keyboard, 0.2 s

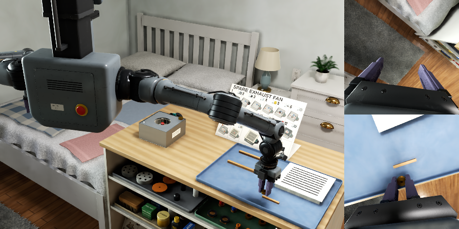R 397 940 1229, 2 100 0, 70 -1 -71, 22. L -672 823 1708, 0 100 1, 98 0 -22, 94. Base. Camera 1004, 1 44 90, 100 -2 0

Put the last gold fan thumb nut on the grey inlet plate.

R> a33 r6 w33 q7 x22
